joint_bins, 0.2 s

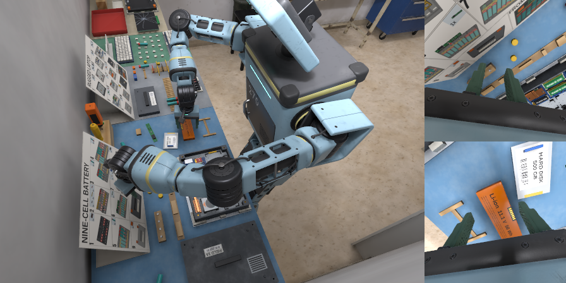R joints 103 43 -124 123 -109 62 10, 332 -195 75, 0 0 -100, 97 -25 0, 80. L joints 103 15 -111 59 103 -73 -12, 587 130 162, 0 -2 -100, -80 -60 1, 34. Torso joints 503. Base. Camera 475 556 988, -21 -55 -81, -96 29 5

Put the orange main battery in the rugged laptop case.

121 149 126 127 120 124 81 186 127 128 128 127 128 128 127 79 128 128 128 128
